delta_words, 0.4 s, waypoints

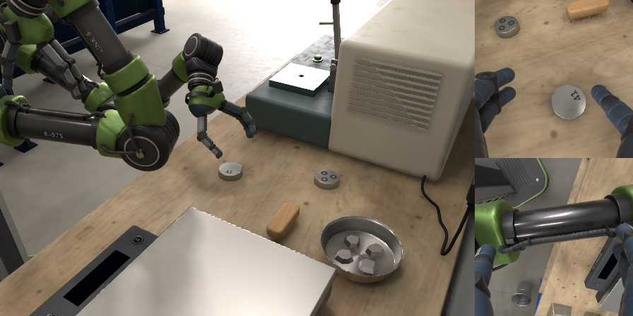R -374 359 754, -3 100 0, 98 3 -19, 126, tips 0 -75 146, 12 74 147, -12 74 147. L -18 558 858, 56 64 -52, -75 13 -65, 83, tips 0 51 146, 12 -50 147, -12 -50 147. Camera 1541, -1 58 82, 100 2 0

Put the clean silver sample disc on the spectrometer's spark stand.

R right 0 L left 12 down 39 near 17 tipaway 1 ccw 1 tipleft 1 open 1t500500500i500500500m500500500
